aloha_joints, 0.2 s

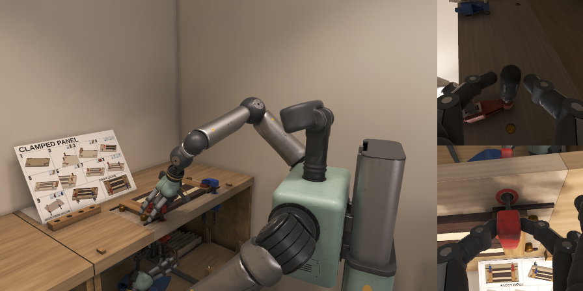R joints 137 -2 -116 93 -66 20 103, 572 36 913, 42 -7 -90, 18 98 1, 18, tips 0 -20 144, 23 78 145, 0 16 146, -23 77 145. L joints 43 14 -63 34 7 87 -31, 632 24 698, 8 -86 50, 100 10 0, 30, tips 0 25 145, 23 -102 129, 0 -23 146, -23 -100 132. Torso joints 502. Base. Camera -66 885 1413, 42 -87 -24, -90 -44 1
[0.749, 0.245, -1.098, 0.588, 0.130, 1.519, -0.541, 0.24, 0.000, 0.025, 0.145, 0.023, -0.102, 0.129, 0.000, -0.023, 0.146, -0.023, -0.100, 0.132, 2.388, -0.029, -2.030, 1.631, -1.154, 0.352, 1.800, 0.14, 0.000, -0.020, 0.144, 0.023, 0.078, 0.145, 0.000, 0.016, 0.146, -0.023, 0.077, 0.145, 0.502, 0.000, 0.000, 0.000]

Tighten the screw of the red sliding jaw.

[0.745, 0.250, -1.098, 0.600, 0.133, 1.514, -0.540, 0.15, 0.000, 0.019, 0.145, 0.023, -0.102, 0.129, 0.000, -0.018, 0.146, -0.023, -0.102, 0.129, 2.386, -0.033, -2.032, 1.629, -1.153, 0.353, 1.797, 0.03, 0.000, 0.004, 0.133, 0.023, 0.078, 0.145, 0.000, -0.020, 0.126, -0.023, 0.078, 0.146, 0.502, 0.000, 0.000, 0.000]
